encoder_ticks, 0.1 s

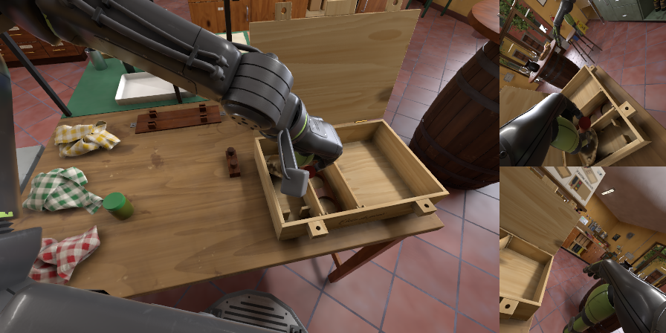R joints -29 63 58 124 77 -62 5, 403 -443 227, 41 4 -91, 90 11 41, 96, tips 15 -12 123, 21 106 124, 4 106 125, -13 107 122, -28 104 102. L joints 125 21 -111 124 80 -40 41, 360 -51 192, 17 6 -98, -37 93 0, 8, tips 16 -31 124, 15 -64 125, 7 -45 63, -10 -43 56, -22 -41 51. Torso joints 364. Base. Head 10 52. Camera 93 11 525, 61 11 -79, 17 -98 0
1717,2765,2704,3460,2919,1339,2108,96,15,-12,123,21,106,124,4,106,125,-13,107,122,-28,104,102,3471,2290,786,3456,2962,1588,2517,8,16,-31,124,15,-64,125,7,-45,63,-10,-43,56,-22,-41,51,364,0,0,2048,2162,2640

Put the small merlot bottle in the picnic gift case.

1717,2766,2703,3460,2918,1339,2109,96,15,-12,123,21,106,124,4,106,125,-13,107,122,-28,104,102,3466,2287,784,3462,2946,1587,2534,0,18,-63,110,22,-31,109,7,-44,63,-10,-44,56,-21,-41,51,363,0,0,2048,2162,2640
